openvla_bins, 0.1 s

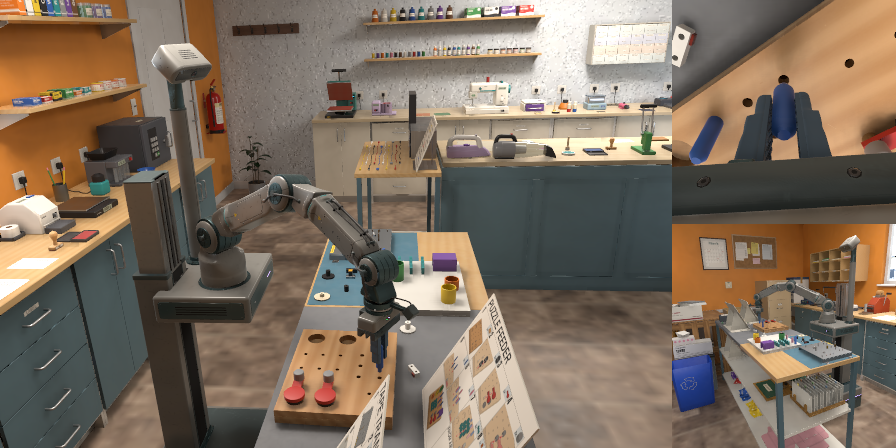R 101 307 1247, 3 94 34, -59 29 -75, 16. Base. Camera 814, -4 -94 -34

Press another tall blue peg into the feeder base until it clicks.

128 129 128 128 128 128 23 128 128 128
